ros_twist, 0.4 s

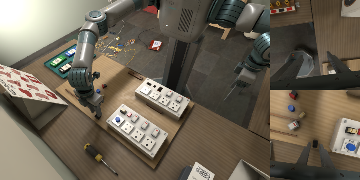R 782 -77 70, 0 0 -100, -8 100 0, 32. L 363 417 167, 0 0 -100, 100 0 0, 90. Base. Camera 950 320 727, -48 -39 -79, -60 80 -3

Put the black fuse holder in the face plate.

right_twist: {linear: {x: 0.000, y: 0.001, z: -0.041}, angular: {x: 0.00, y: 0.00, z: -0.02}}
right_gripper: {position: 0.032}
left_twist: {linear: {x: 0.000, y: 0.000, z: 0.000}, angular: {x: 0.00, y: 0.00, z: 0.00}}
left_gripper: {position: 0.090}
cmd_vel: {linear: {x: 0.000, y: 0.000}, angular: {z: 0.000}}
